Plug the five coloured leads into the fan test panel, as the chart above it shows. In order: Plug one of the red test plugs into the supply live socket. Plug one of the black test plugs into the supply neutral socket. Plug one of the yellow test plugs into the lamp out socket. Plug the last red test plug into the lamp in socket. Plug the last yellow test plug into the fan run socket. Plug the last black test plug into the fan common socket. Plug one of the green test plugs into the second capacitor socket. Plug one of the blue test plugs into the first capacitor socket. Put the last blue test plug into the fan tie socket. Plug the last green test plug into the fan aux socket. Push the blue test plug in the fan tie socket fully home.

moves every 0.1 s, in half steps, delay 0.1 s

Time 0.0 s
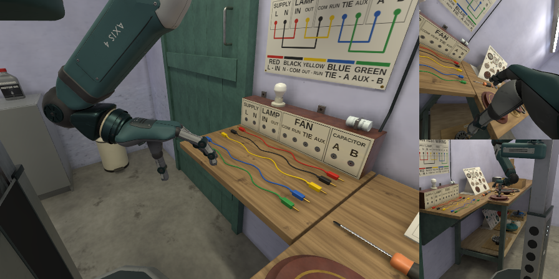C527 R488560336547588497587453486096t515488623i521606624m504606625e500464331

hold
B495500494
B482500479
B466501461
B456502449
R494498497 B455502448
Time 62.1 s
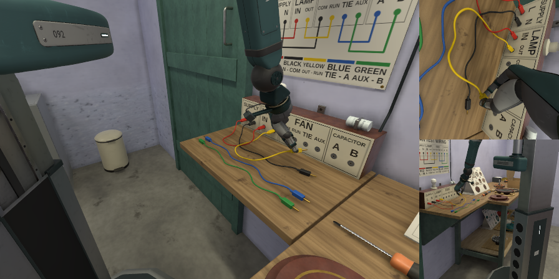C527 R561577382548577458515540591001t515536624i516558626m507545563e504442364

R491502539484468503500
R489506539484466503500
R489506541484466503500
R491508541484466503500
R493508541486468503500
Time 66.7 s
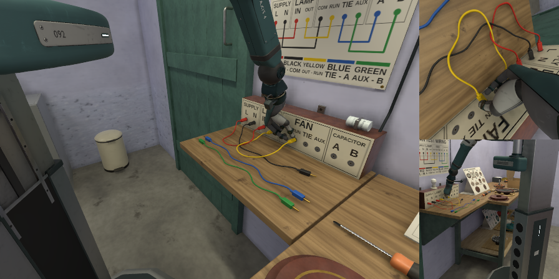C527 R567579408566569472467561572010t515530624i516565625m507544565e501454377

R495488470516532499500
R501492468516534499500i500499500m500501504
R505494467516532499500i500498500m500500502
R505494467516532499500m500500502
R503496468518532498500
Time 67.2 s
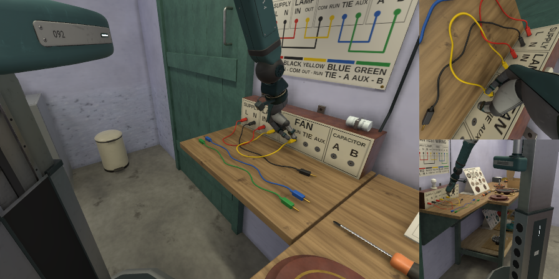C527 R566577400558573464490550586012t516528625i515566625m507543572e501447373

R505496467518532498500m499500502
R505496467518532498500
R505498465518532498500
R505498465518532498500
R505498465520532498500
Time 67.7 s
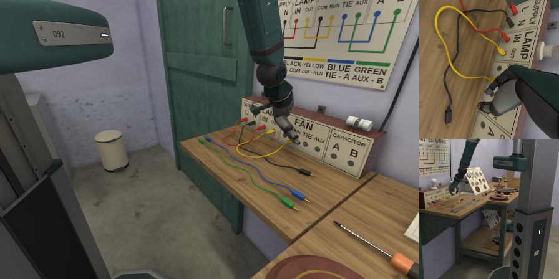C527 R567576391548579460518535592011t516528625i515565625m506543574e503445368

R505500465520532496500
R505502465520530496500
R505502465520530498500
R505502465520530498500
R503502466520530498500
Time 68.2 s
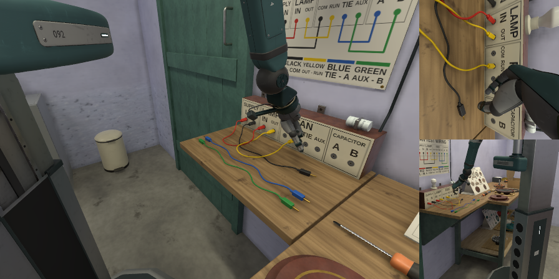C527 R568577383538585463545518588011t516528625i515565625m506543574e505444363

R503504466520530498500
R505506465520528496500
R505510467520526496500
R502516478514520499500
R501520486508510499500
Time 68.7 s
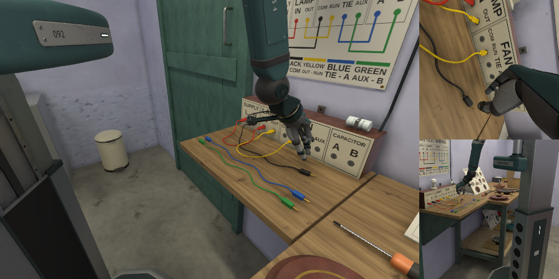C527 R568579375531590470566502575011t516528625i515565625m506543574e508445358

R501514492
hold
R500502500500500500500
hold
R498502500
